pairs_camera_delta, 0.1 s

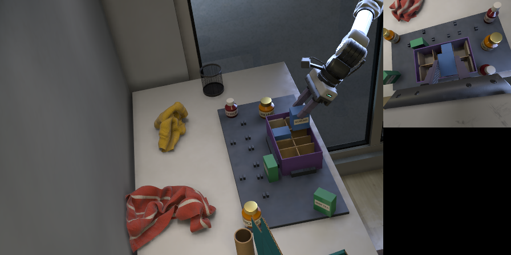R 325 -54 1420, -51 68 52, -11 -65 75, 37. Base. Camera 1094, -16 -74 -65

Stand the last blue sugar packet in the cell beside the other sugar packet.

position x=+3 y=+10 z=+9 rotation rx=+0.0 ry=-0.1 rz=+0.0 grip=-2 | base forward=+0 left=+0 turn_left=+0.0
